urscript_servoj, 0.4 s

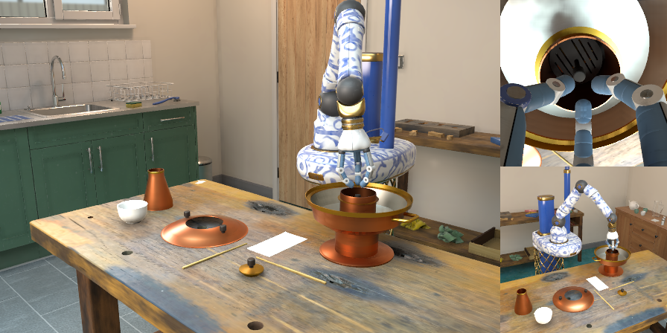R joints -47 27 -12 109 17 41 0, 408 293 969, 1 13 -99, 92 39 6, 21, tips 0 -19 146, 15 9 146, -16 9 146. Torso joints 578. Base. Camera 1640 963 1363, -73 -63 -24, -65 76 -2
servoj([-0.8202, 0.4650, -0.2157, 1.9104, 0.3025, 0.7153, 0.0023])
rq_move(218)
set_thumb([0.000, -0.019, 0.146])
set_index([0.015, 0.009, 0.146])
set_middle([-0.016, 0.009, 0.146])
set_torso([0.578])
set_base([0.000, 0.000, 0.0000])

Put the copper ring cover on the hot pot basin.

servoj([-0.7559, 0.3436, -0.2302, 2.0732, 0.3176, 0.5336, -0.0707])
rq_move(165)
set_thumb([0.000, -0.035, 0.146])
set_index([0.030, 0.017, 0.146])
set_middle([-0.030, 0.017, 0.146])
set_base([0.000, 0.000, 0.0001])
